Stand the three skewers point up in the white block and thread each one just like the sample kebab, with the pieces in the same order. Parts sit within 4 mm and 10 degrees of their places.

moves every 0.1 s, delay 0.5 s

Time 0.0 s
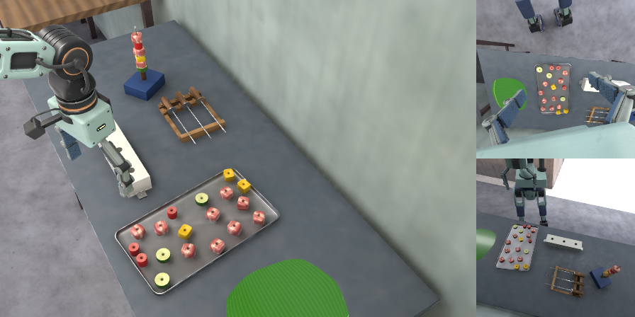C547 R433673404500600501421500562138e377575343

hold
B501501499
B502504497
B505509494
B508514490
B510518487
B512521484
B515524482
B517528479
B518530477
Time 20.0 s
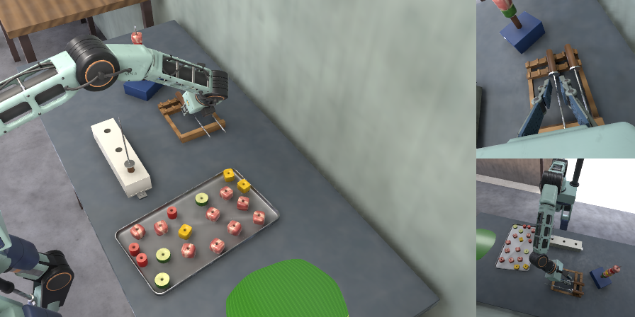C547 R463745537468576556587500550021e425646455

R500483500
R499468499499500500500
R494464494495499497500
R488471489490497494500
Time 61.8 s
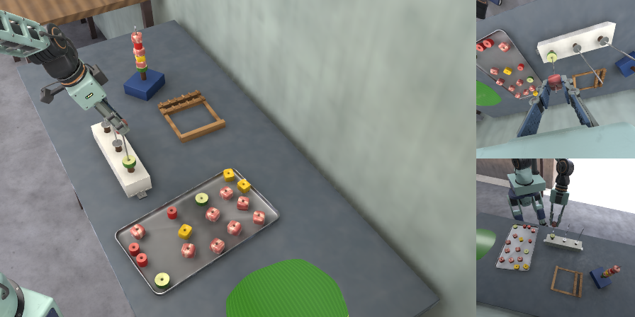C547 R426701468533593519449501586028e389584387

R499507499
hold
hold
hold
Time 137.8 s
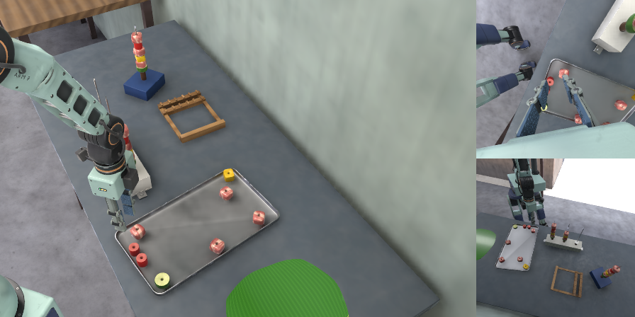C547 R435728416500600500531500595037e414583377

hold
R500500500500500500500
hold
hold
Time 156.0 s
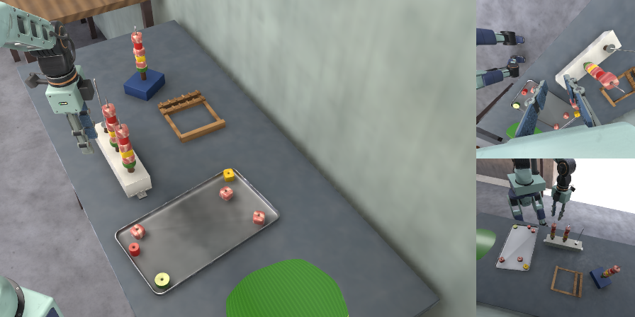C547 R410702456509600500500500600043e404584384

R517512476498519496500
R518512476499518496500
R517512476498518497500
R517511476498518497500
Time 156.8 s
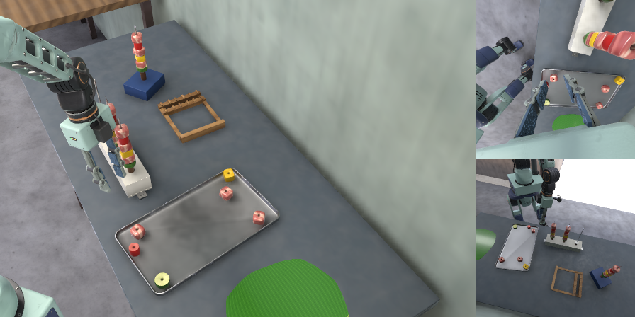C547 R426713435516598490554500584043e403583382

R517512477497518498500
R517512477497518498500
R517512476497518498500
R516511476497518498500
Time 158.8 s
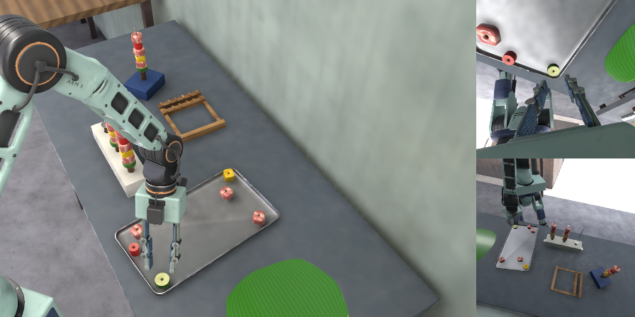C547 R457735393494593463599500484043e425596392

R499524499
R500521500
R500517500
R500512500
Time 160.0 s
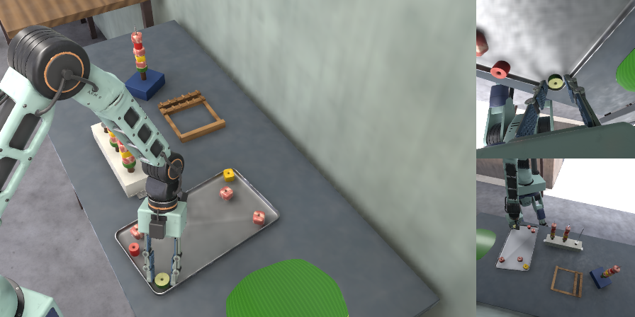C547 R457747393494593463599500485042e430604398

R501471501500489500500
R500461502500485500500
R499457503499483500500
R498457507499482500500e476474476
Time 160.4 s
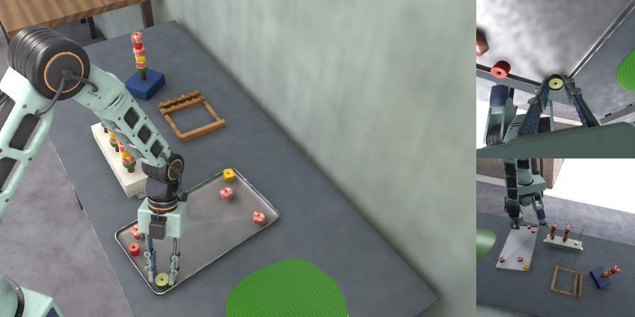C547 R457747393494593463599500484034e430604397

R496460510499482500500
R495462513499482501500
R493464516499481501500
R493468519499482500500
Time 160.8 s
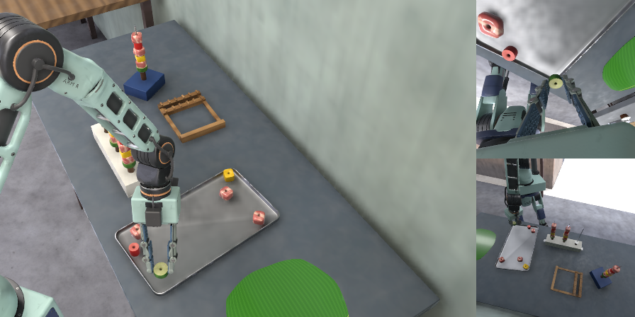C547 R457734394501593464600500502034e424596392

R492470523500482500500
R490472527500482501500
R488475529500482501500
R487478532500482500500
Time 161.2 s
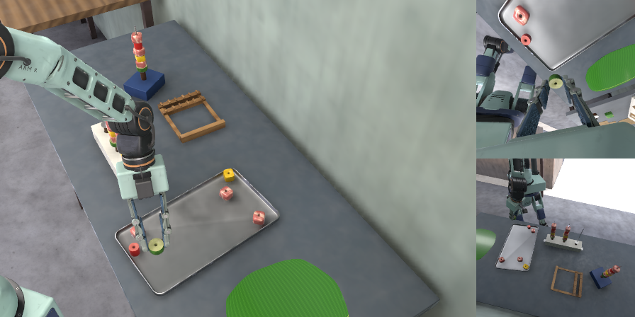C547 R455716398511593465595500530034e413585381

R485481534500482500500
R484483539500482500500
R483485540500482500500
R482486543500481500500
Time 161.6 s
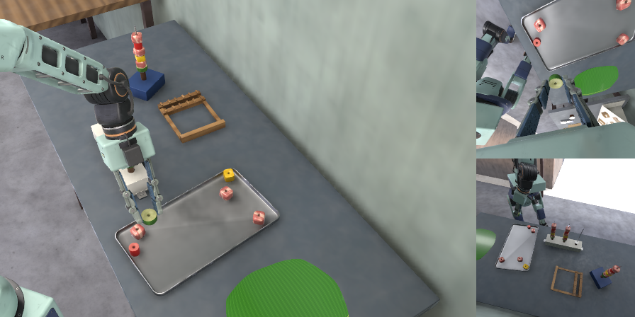C547 R450703408520593469583500555034e405580375

R482486543500482500500
R482487542500482500500
R482487543501481501500
R482487542501482501500
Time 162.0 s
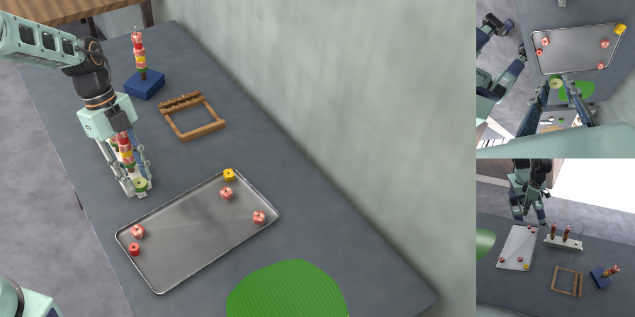C547 R443694424528593476565500576034e400579374

R482487542500482500500
R482489543500482500500
R481491544501482500500e502508516
R482493543501482500500
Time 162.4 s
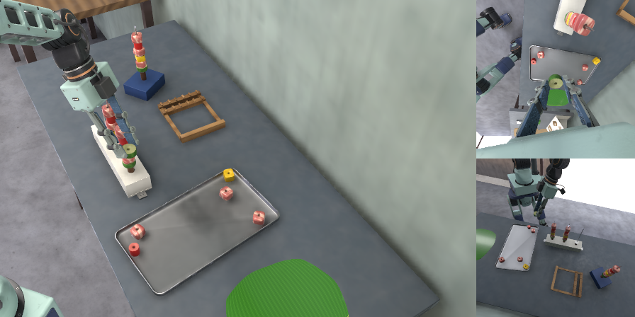C547 R435688443534593484541500591034e398580379

R482494543501481500500
R481497543501482500500
R481499544501481500500
R481502544501481500500
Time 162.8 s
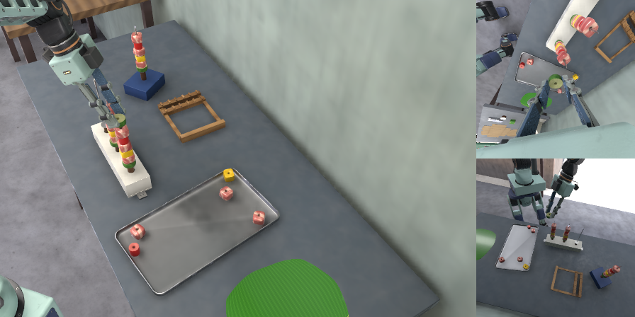C547 R427682461537593494514501599034e397583385

R481504544501481500500
R482505543501482500500
R482507541501483500500
R486506531501487500500
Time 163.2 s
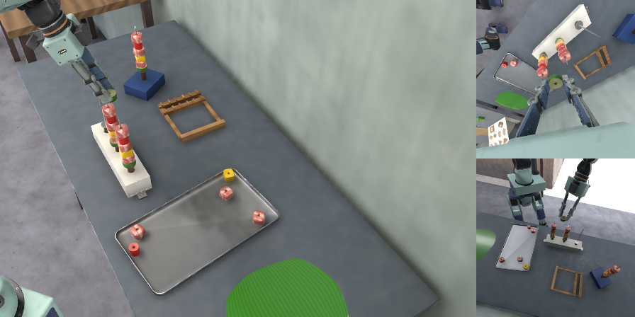C547 R418680480537593504487501599034e398588393

R491504521501491500500
R495502511501495501500
R498501505501497500500
hold
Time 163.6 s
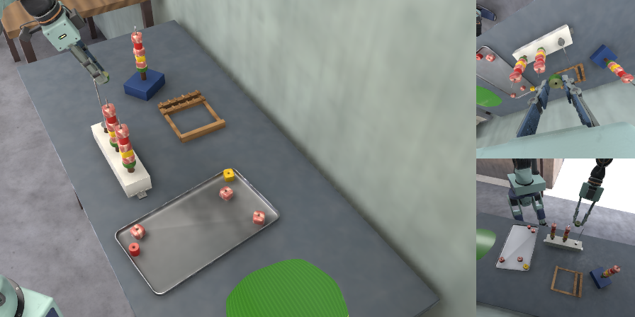C547 R410682499534593514460501592034e397596404

hold
R500500500
hold
hold
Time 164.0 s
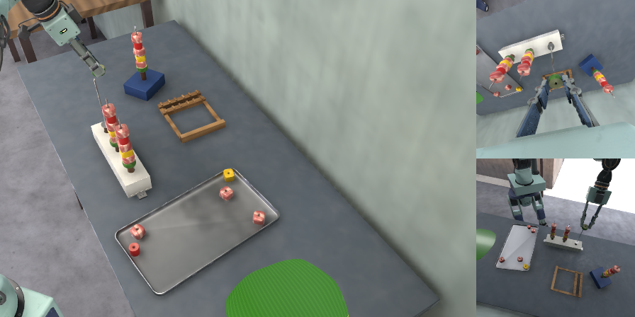C547 R406683507532593519449500586034e396602410

R494502497
R490505494499500501500
R492508495
R497510498
R500512500
R500514500
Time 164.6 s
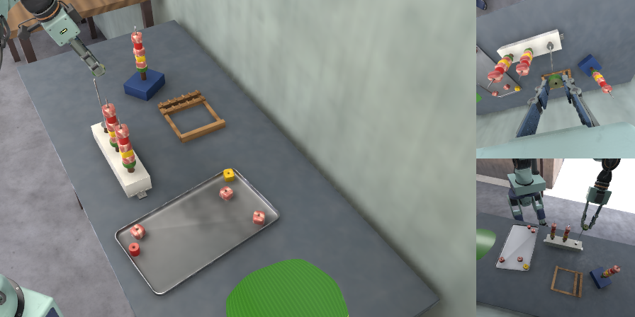C547 R406683508532593520449500586034e396601410

R500524499e503506505
R500534499e503509508
R500542500e501512510
R500544500e500514511
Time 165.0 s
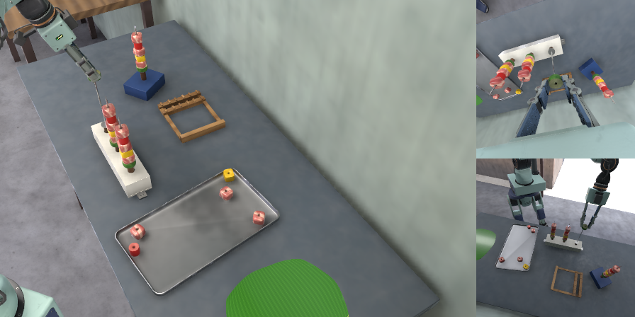C547 R403687506532593519448500586034e395601409

R500545499e500515512
R500545499e499516513
R499541499e498516512
R499534500e498515510
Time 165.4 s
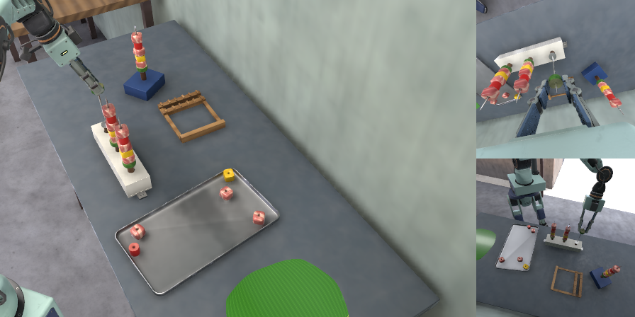C547 R403699506532593518449500586034e396604412

R500522500e499510506
R501513499e500506503
R500506499e500503502
Re500501501
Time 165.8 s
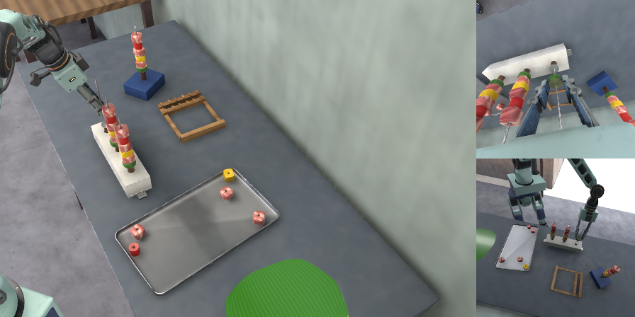C547 R403719506532593518449501586034e396611418

hold
hold
R500500500500500500500
hold
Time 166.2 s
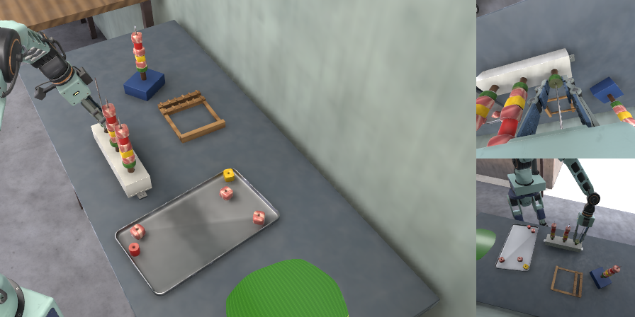C547 R403728506531593519449500586034e395616421

hold
hold
R500500500500500500514
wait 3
R500495500
R500481500
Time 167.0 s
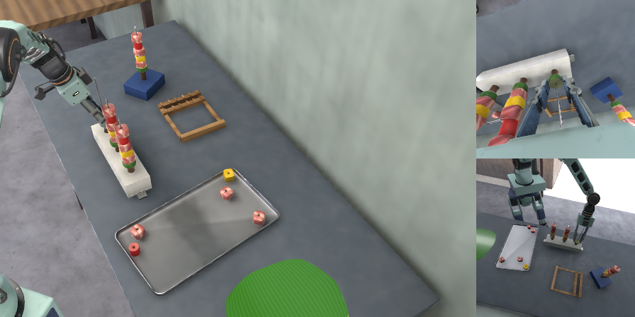C547 R403728506532593519449500586033e395616421

R500466500
R501455500
R505453502
R513458508
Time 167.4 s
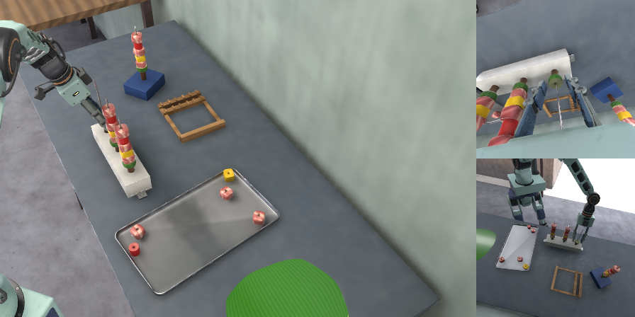C547 R403728506532593519449500586048e395616421

R523470510499502500497
R534489504499507500500
R539504495500512500500
R541512484500515499500e514502499
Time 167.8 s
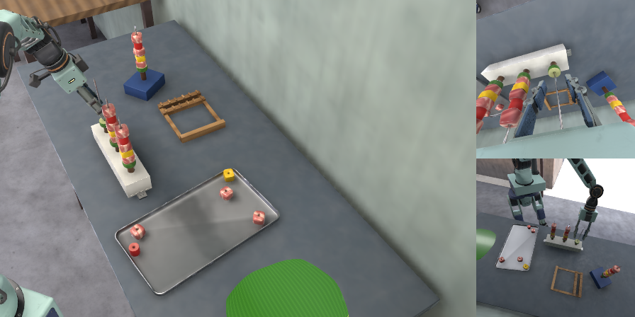C547 R403715506532593520448500586048e395609416

R539515476500517499500e514500497
R537516473500518499500
R535515474500518500500
R535515475500518500500
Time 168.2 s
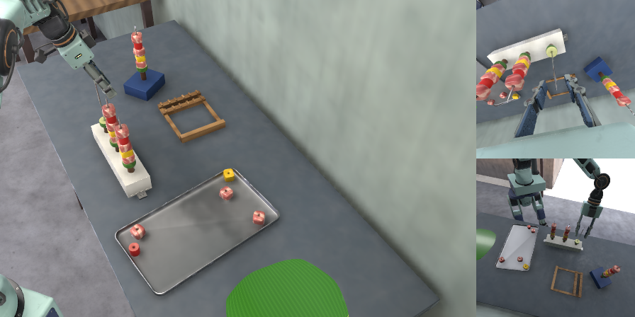C547 R412701508532593517452500588045e399608415

R536515475500518500500
R535515475500518500500
R534515475499517499500
R535516474499518499500
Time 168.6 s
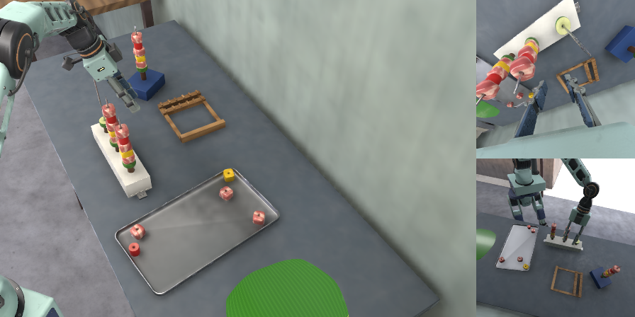C547 R430708500536593509476500597045e404608414

R535516474500518500500
R535515474500518500500e519508499
R535515474500517499500e520510500
R535515475500517499500
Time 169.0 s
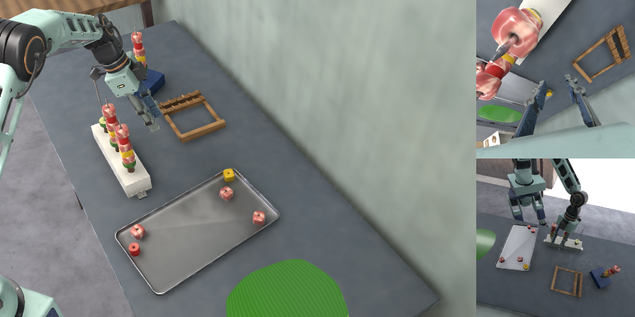C547 R445714489537593499503500600045e409609413

R535516474500518500500
R534515476500518500500
R534516474500517500500
R535516475500517499500
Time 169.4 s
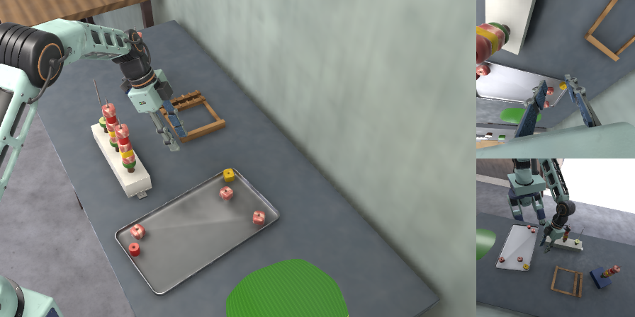C547 R461721478535593488530501595045e416613414

R531513478500515499500
R522510483500511500500
R514506489500508500500
R507502496
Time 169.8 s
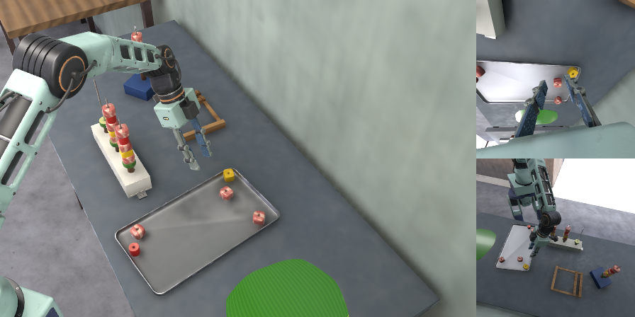C547 R476728467531593479555501584045e424618414

R502501498
hold
R500500500
hold
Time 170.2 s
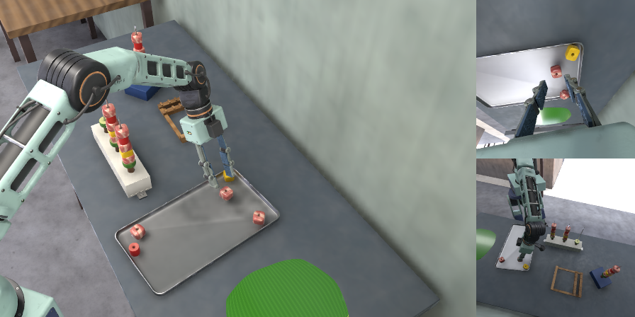C547 R490734457525593473572501569045e432625413

hold
R500510502
R501521504500501500500
R501524503
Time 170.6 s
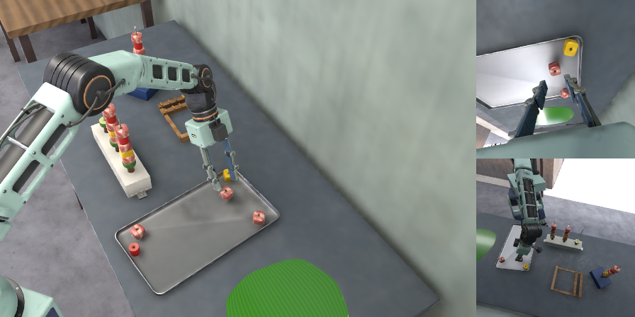C547 R491735456525593472574501567045e433626413

R500521501500500499500
R499516500
R500512500
R500507500
R500502500
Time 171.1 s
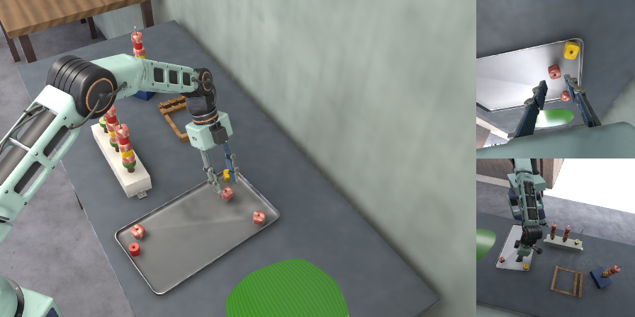C547 R492739457524593472575501567045e433630415

hold
R500499499500500500480
hold
R500500500
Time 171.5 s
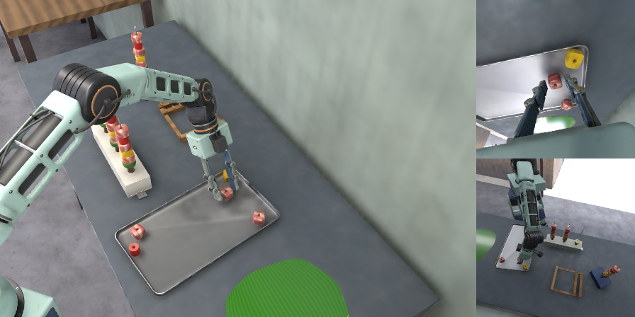C547 R492747457525592471575500566045e434635417

hold
R500497500500499500500e504497496
R500483501500494500500e500484493
R498468502501489500495
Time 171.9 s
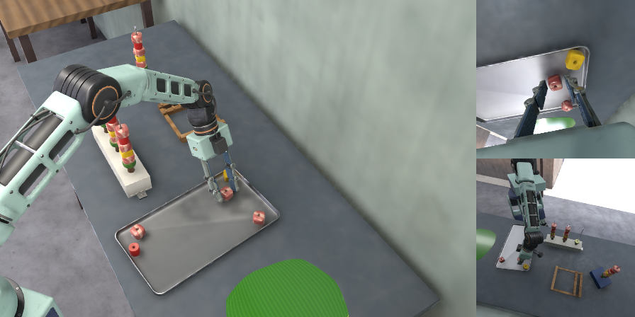C547 R492747457525593472575500566042e433635417

R485461510501485500500
R473463517499484501500
R465466523499483501500
R462470525499483500500
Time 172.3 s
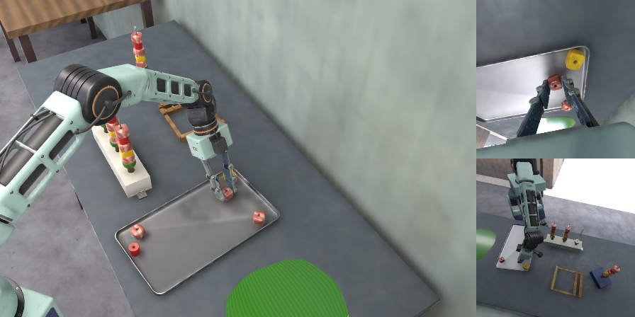C547 R492747457525592472574500567029e434634416

R460471525499483500500
R460471525499483501500
R461471525500483501500e483482493
R461471525500483500500e484483493
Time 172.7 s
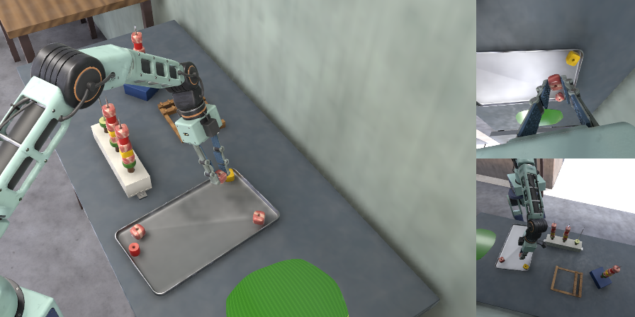C547 R485731461531593479559499581029e428620412

R460471525500483500500e483485494
R459471526500483501500e484488495
R461472525500483501500
R461471525500483500500
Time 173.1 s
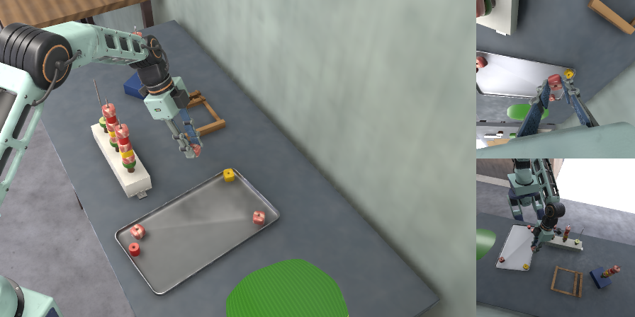C547 R468718472535593487535500594029e417610411

R460471525500483500500
R459470526500482500500
R460472525500482500500
R459474526500482501500
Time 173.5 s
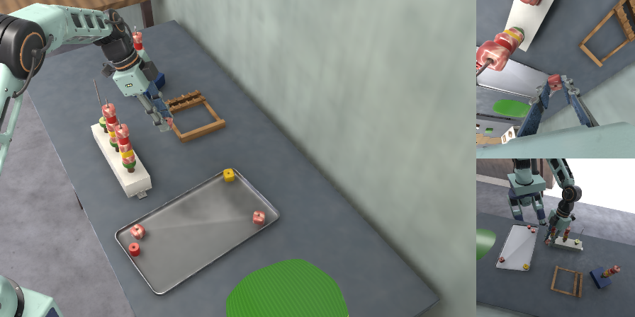C547 R450705482538593496509500600029e410603408

R457481528500482501500
R457489527500483500500
R466497521500487500500e493508509
R478500514500492500500
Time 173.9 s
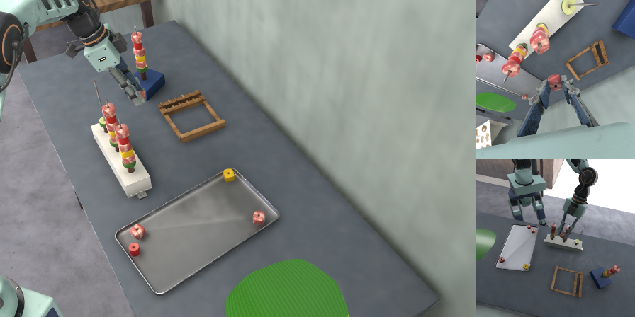C547 R432692493537593506482500598029e403600406

R489501508501496501500
R494501504501498500500
hold
R500500500500499500500
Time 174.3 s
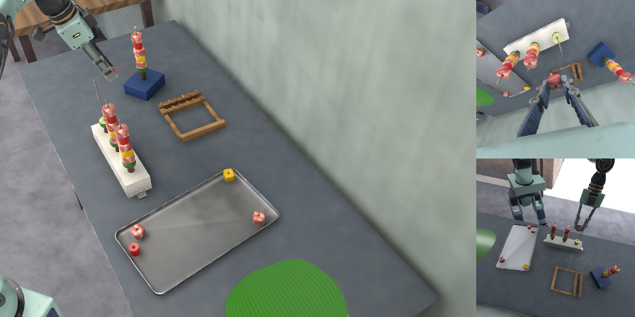C547 R414684504534593516457501590029e398601409

hold
R500500500
hold
hold
